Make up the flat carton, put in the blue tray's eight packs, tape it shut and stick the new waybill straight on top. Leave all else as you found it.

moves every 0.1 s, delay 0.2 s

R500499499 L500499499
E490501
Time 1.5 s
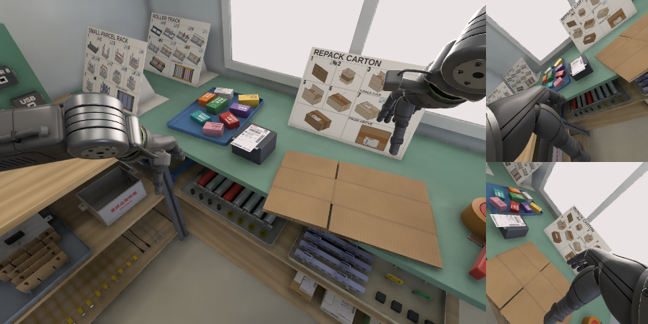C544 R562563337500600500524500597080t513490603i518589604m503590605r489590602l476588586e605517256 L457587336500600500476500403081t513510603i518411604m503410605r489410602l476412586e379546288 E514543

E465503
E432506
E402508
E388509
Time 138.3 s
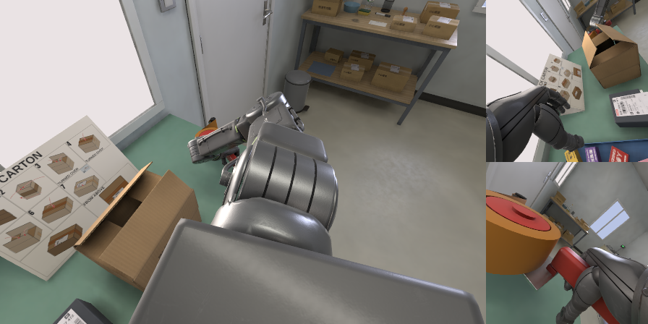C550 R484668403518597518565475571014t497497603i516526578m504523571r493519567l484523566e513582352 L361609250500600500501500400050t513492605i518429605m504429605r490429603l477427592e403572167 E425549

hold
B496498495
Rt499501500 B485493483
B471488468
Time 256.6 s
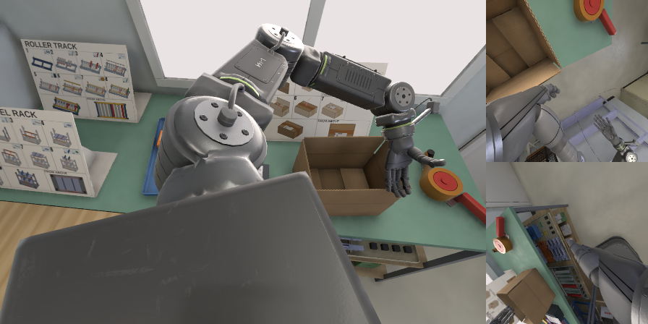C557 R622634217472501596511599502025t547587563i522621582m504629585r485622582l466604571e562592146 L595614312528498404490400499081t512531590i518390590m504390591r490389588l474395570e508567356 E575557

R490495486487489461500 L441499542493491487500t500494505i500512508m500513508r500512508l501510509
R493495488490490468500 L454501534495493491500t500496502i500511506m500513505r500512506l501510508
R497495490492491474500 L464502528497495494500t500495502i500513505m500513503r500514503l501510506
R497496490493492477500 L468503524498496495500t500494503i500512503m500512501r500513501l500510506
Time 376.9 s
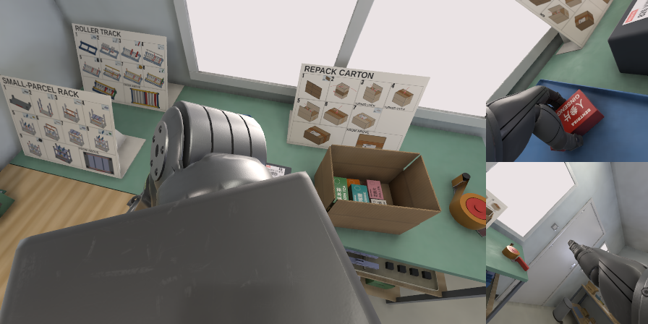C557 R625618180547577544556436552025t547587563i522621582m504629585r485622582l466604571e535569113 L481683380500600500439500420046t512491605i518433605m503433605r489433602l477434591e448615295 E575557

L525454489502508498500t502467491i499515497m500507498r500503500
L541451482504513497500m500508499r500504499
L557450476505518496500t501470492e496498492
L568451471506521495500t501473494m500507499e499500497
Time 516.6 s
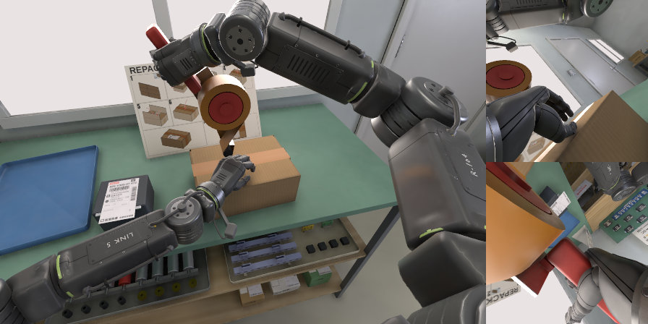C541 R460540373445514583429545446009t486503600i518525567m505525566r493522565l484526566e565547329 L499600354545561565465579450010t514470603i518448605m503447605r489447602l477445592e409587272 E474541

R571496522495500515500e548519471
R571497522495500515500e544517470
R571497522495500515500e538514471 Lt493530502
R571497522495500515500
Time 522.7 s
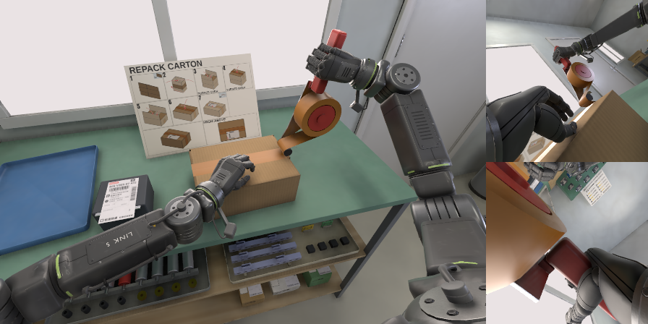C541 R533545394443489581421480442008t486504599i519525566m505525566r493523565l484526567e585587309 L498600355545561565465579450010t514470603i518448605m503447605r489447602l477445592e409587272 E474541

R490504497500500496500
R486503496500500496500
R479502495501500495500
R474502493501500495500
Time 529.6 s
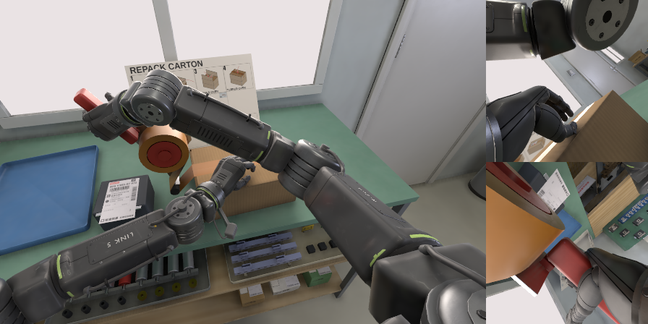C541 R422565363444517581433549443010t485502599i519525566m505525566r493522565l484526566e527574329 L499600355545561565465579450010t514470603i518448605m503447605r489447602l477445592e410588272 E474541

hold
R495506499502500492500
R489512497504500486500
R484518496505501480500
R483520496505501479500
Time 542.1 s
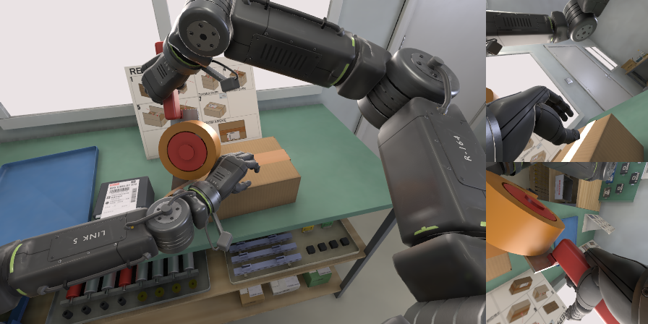C542 R462554362490567574411527463006t487508600i519527570m504526568r493521566l484525565e556537329 L499588339548562561460578452019t512479605i518448605m503447605r489447602l477445592e400575270 E474541

R579528508468532510500t492505498e561521474 L426509474489488513500e455457459
R580529507470532509500l503500497e558518470 L421510480488487513500
R580528507473532509500l503500496 L419508482487485512500
R579526508475535510500t495508499 L421508481486485510500
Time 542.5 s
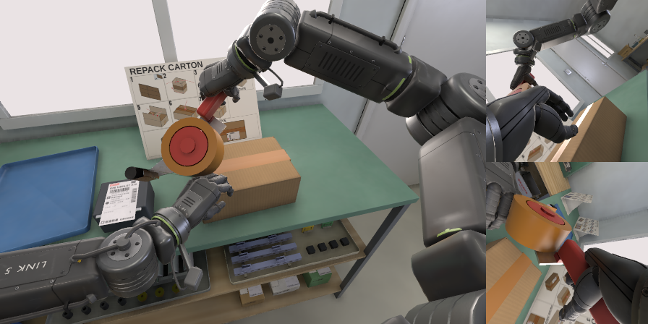C542 R486561365499589545400500497013t495503602i519531573m505526568r493522565l484526562e576544323 L483591326535571561457570443014t513474604i518448605m503447605r490448602l481447591e387566261 E474541

R578526509477537512500 L420506481486483507500
R575525509479537513500 L420504481486483504500e475471442
R556519506484529510500 L419502480486482501500e480472440
R535511503490518506500 L419501480486483499500
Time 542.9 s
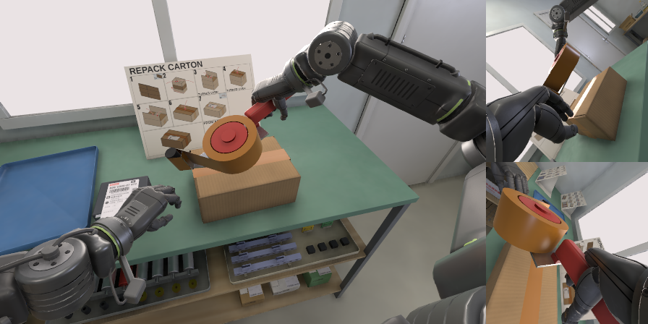C542 R511571366499598519407493535013t491501601i519529572m504526568r493522566l483527562e593549311 L457593321516582555460557428014t513474604i518448605m503447605r489447602l477445592e375555245 E474541

L418502479487483498500
R504500499 L418503479487484498500
L419504479489486498500
L420506479489487498500
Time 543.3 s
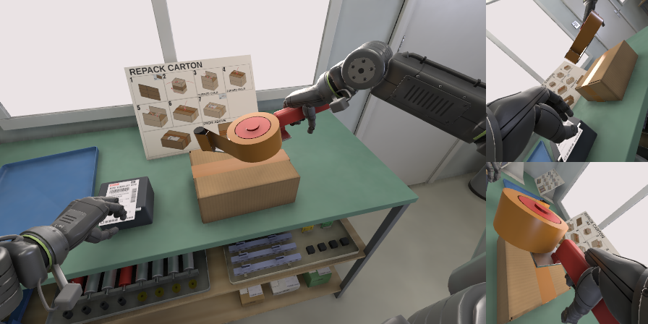C542 R525576368494600507419491558012t492503601i519529572m504526568r493522566l483527562e600551303 L431595315507589545474545414014t513474604i518448605m503447605r489447602l477445592e369548225 E474541

L420508479491489498500
L424509479492490498500e503511458
R500498499499500502500 L445507484494493499500
L468504490
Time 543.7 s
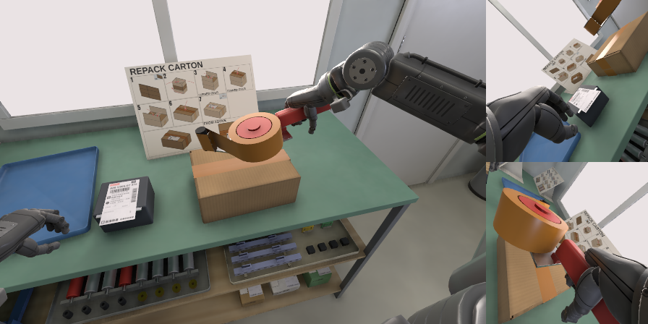C542 R526577368494600506420492559011t492503601i519529572m504526568r493522566l483527562e601551303 L406597309503594534488534407014t513474604i518448605m503447605r489447602l477445592e368547207 E474541

R500498499499500503500
hold
hold
hold
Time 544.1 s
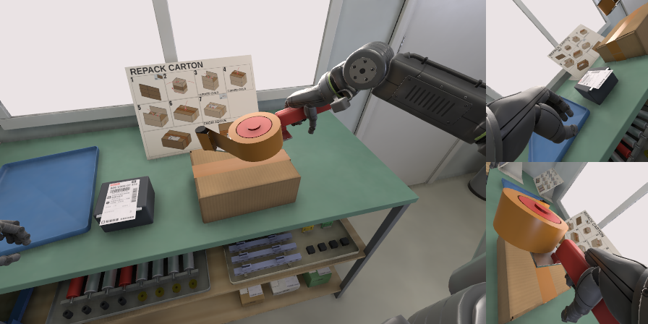C541 R526577368494600506420491559011t492504601i519529572m504526568r493522565l483527562e601551303 L392599306502595530494530405014t513474604i518448605m503447605r489447602l477445592e369549200 E474541

R500496498 L500498498
R500493498e500495500 L500495498e500495501
R500488498e500490500 L501490499e500490501
R500482498e500483500 L501483499e500483501
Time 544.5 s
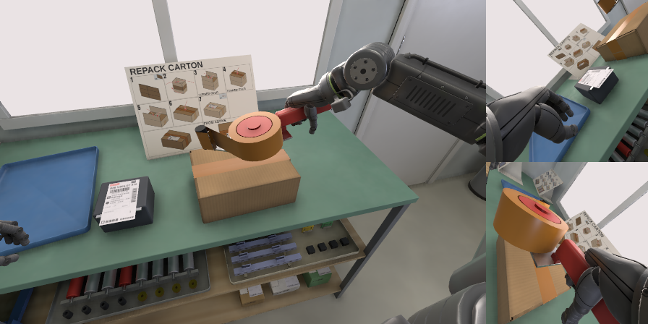C542 R526576368493600506420491559012t491502601i519529572m504526568r493522566l483527562e601551303 L392599305502596529494529405014t513474604i518448605m503447605r489447602l477445592e368549200 E474541

R500476498e499479501 L501477499e500479501
R500469499499500502500e498477502 L500471498e500476500
R500469499e499477502 L500471499e500476500
R500472499e499477501 L500474499e500476501
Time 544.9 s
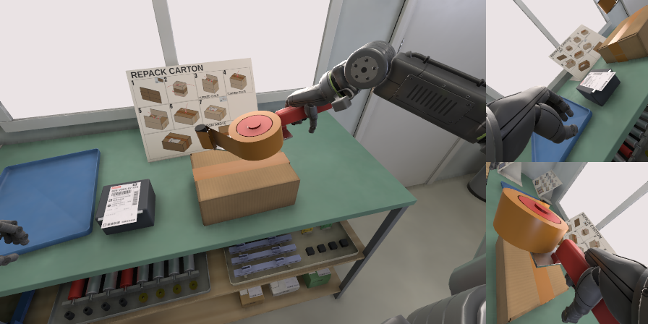C542 R526576368493600506420491559011t491503601i519529572m504526568r493522566l483527562e601551302 L392598305502596529494529405014t513474604i518448605m503447605r489447602l477445592e368549200 E474541

R500475498e499478501 L500477499e499477502
R500474498e499476501 L500476499e500476501
R500474498e499476501 L500475498e500476501
R500474498e499475501 L500475498e500476501
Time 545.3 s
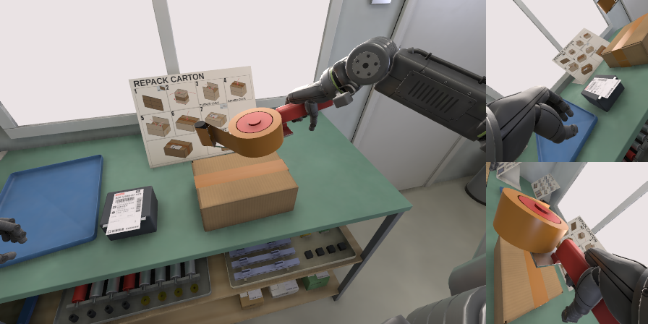C542 R526574368492600506420490559011t491504601i519529572m504526568r493522565l483527562e601550303 L392597306502596529494529405014t513474604i518448605m503447605r489447602l477445592e369547200 E474541

R500474498e499476501 L500475498e500476501
R500475499e499476501 L500476499e500476501
R500476499e499478501 L500478499e499477502
R500475499e499477501 L500477499e500476501
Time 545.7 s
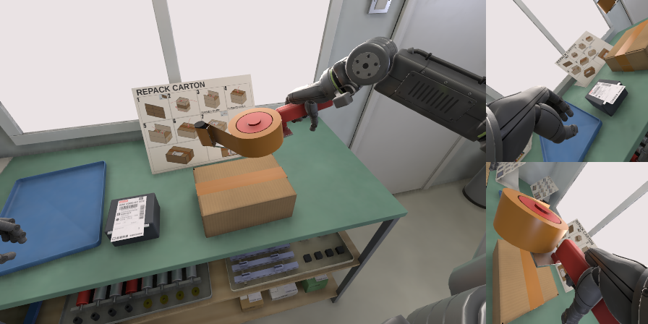C542 R526574368492600506420490559013t491501601i519529572m504526568r493522566l483527562e601550303 L392597305502596529494530405014t513474604i518448605m503447605r489447602l477445592e369549199 E474541

R501476498e499477501 L500477499e499477502
R501473498e499475501 L500474498e500475501
R501472498e499474501 L500473498e500474501
R500472498e499474501 L500473498e500473501
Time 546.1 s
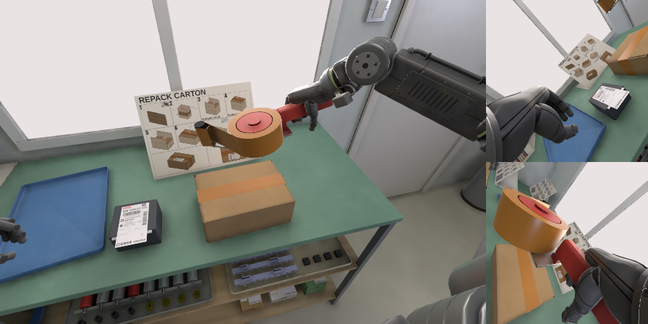C542 R526574368492600506420490559011t491503601i519529572m504526568r493522566l483527562e601550303 L392597305502596529494529405014t513474604i518448605m503447605r489447602l477445592e369548199 E474541

R500472498e499475501 L500474499e499475502
R500473498e499474501 L501475499e500474502
R500472499e499474501 L500474499e500474501
R500474499e499475501 L500476498e500475501
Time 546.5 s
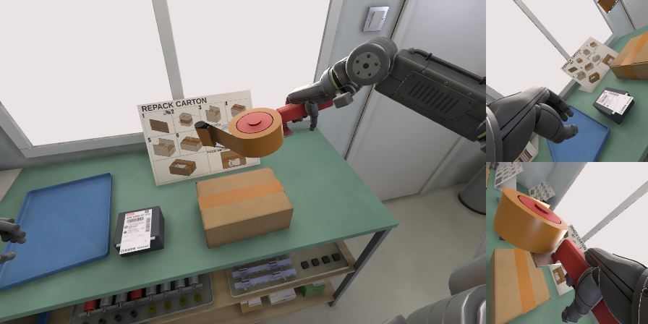C542 R526574368492600506420490559011t491504601i519529572m504526568r493522566l483527562e601551303 L392597305502596529494530405014t513474604i518448605m503447605r489447602l477445592e369549199 E474541

R500475498e499477501 L500476498e500477501
R500477498e499479501 L501479498e499478502
R500476498e499477501 L500477499e500476502
R500474498e499476501 L500475499e499476502
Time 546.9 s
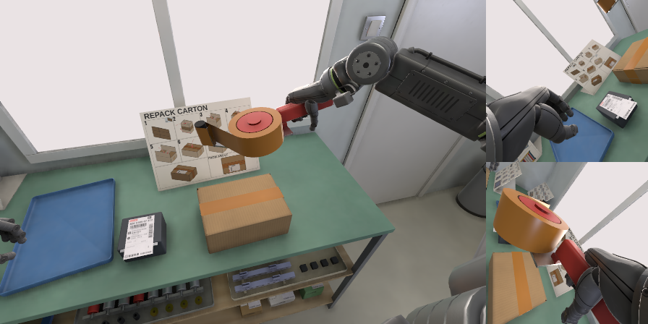C542 R526574368492600506420490559013t491502601i519529572m504526568r493522566l483527562e601550303 L392597305502596529494529405014t513474604i518448605m503447605r489447602l477445592e369548199 E474541

R500472498e499474501 L500473499e500474501
R500473498e499475501 L500474498e500474501
R500474498e499476501 L500476498e500475501
R500477498e499478501 L501479498e499477502
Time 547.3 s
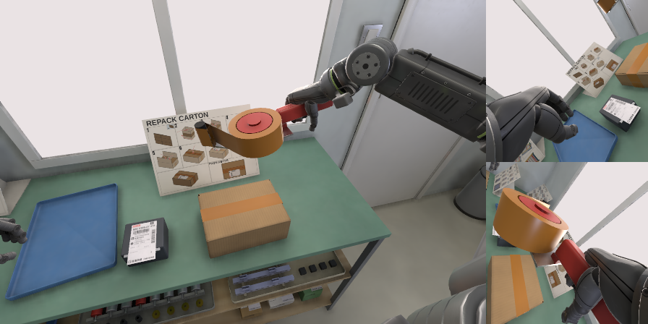C542 R526574368492600506420490559011t491503601i519529572m504526568r493522566l483527562e601551302 L392597305502596529494529405014t513474604i518448605m503447605r489447602l477445592e369549199 E474541

R500480499e500477500 L501482499e499477503
R500487499e500483500 L500488499e499483503
hold
R500496498 L500498498
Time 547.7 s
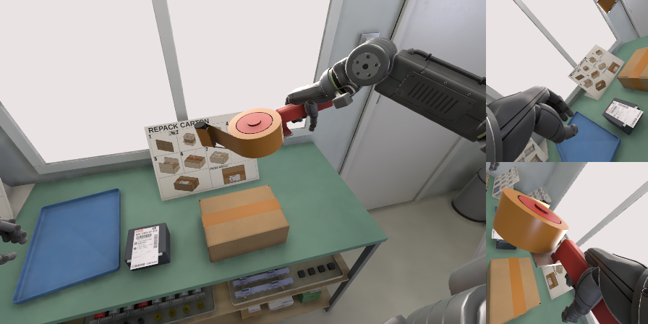C542 R526575368492600506420490559011t492504601i519529572m504526568r493522566l483527562e601551303 L392598305502596529494529405014t513474604i518448605m503447605r489447602l477445592e369549199 E474541

hold
hold
hold
B503502500
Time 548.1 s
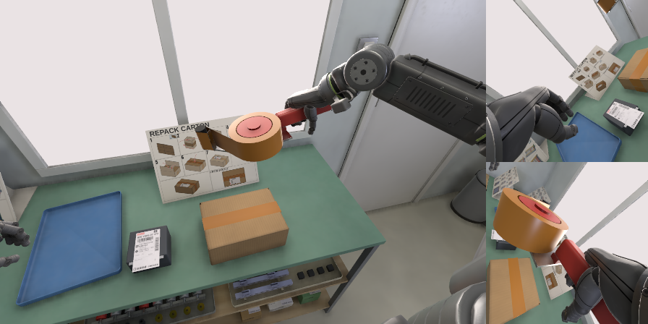C542 R526577368492600506420490559011t492503601i519529572m504526568r493522566l483527562e601551302 L392600305502596529494529405014t513474604i518448605m503447605r489447602l477445592e368549200 E474541

B512507501
L499499499 B524515503
B536522505
B545528506
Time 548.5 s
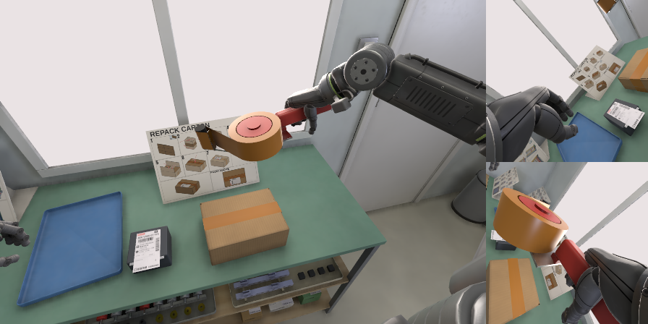C541 R525576368492599506420490559012t491503601i519529572m504526568r493522566l483527562e599551303 L392599306502595530494530405014t513474604i518448605m503447605r489447602l477445592e367549201 E474541

B550531506
B550531506
B545528505
B537523504
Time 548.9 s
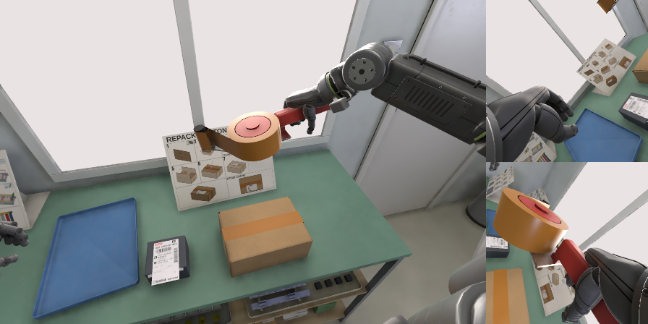C542 R525577368492600506420490559011t491504601i519529572m504526568r493522566l483527562e600551303 L391600306502596529494529405014t513474604i518448605m503447605r489447602l477445592e368549200 E474541

R507496494 B526516503
B513508502
hold
hold
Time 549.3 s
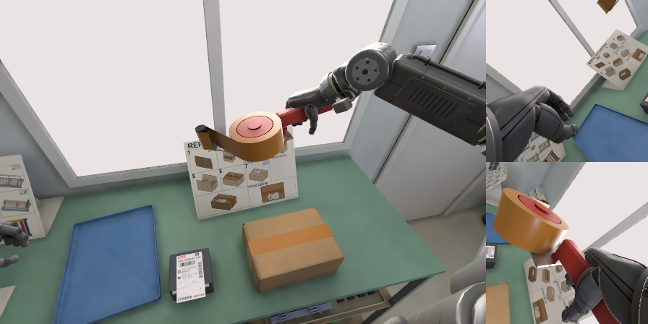C542 R526577367492600506420491559010t491504601i519529572m504526568r493522566l483527562e603551300 L393600304502596529494529405014t513474604i518448605m503447605r489447602l477445592e370549198 E474541

hold
hold
hold
hold
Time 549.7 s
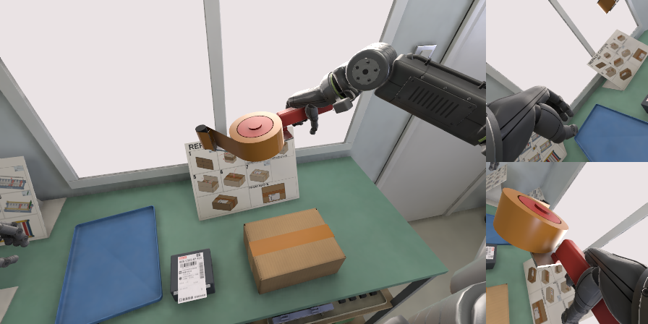C541 R526576368492599506420490559012t491502601i519529572m504526568r493522566l483527562e600551302 L392599305502595530494530405014t513474604i518448605m503447605r489447602l477445592e368549200 E474541

hold
hold
hold
hold
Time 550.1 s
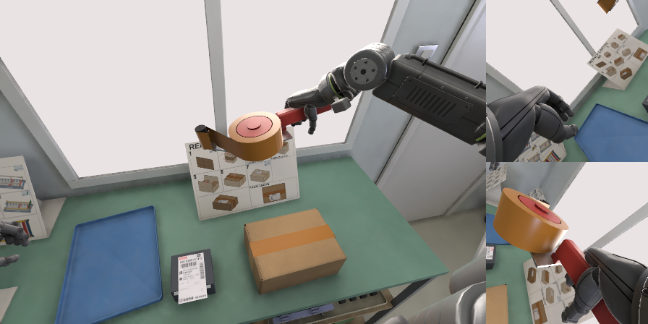C542 R526577368492600506420490559011t491503601i519529572m504526568r493522566l483527562e602551302 L392600305502596529494529405014t513474604i518448605m503447605r489447602l477445592e369549199 E474541

hold
hold
hold
E495501
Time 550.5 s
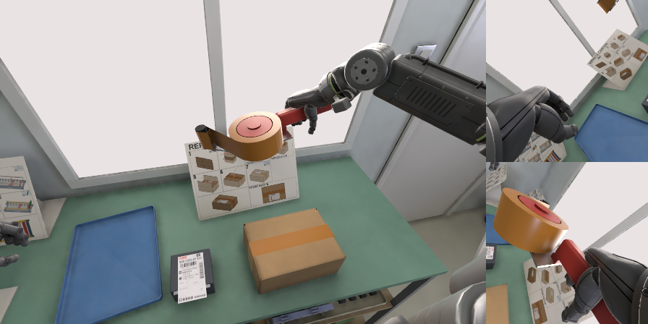C541 R526577368492600506420490559011t492504601i519529572m504526568r493522566l483527562e601551302 L392599305502596529494530405014t513474604i518448605m503447605r489447602l477445592e368549200 E474541

E475504
E443509
E407514
E379518
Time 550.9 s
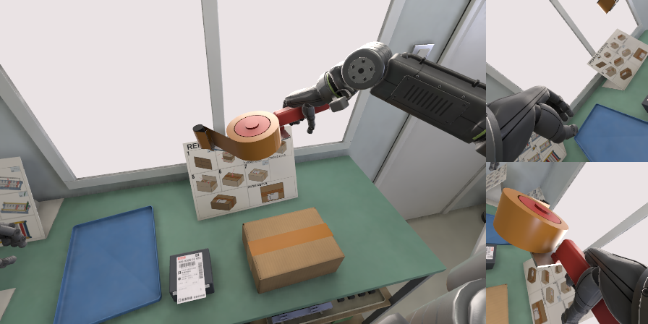C542 R523577369492600506418490557013t491501601i519529572m504526568r493522566l483527562e600551305 L390599303501596529496529405014t513474604i518448605m503447605r489447602l477445592e369549197 E473542

E366519
E369519
E389516
E423511
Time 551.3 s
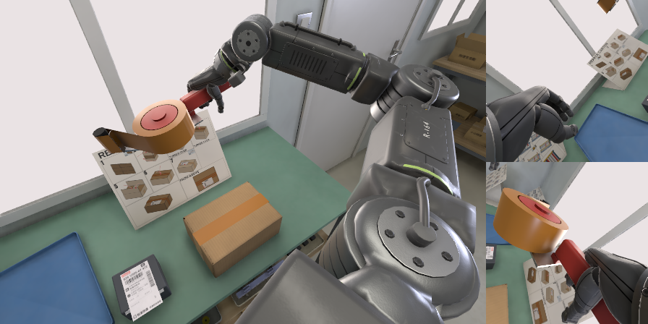C545 R462575369490600502402490518011t491503601i519529572m504526568r493522566l483527562e559550343 L369598254489596527536529412014t513474604i518448605m503447605r489447602l477445592e394548148 E449545

hold
hold
hold
hold
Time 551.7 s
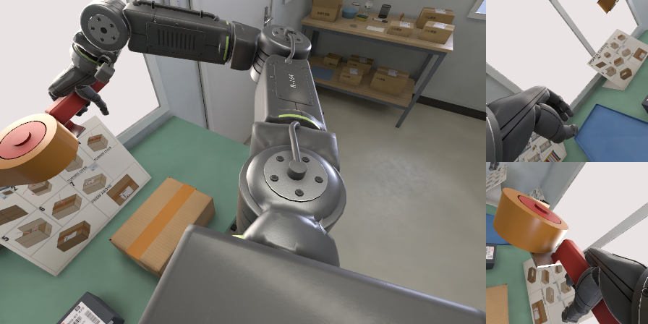C549 R412574347490600498403490479011t491504601i519529572m504526568r493522566l483527562e511549359 L370597205479596521567529432014t513474604i518448605m503447605r489447602l477445592e433547117 E426548

hold
hold
R501500500498503500500
R497509505496515498500
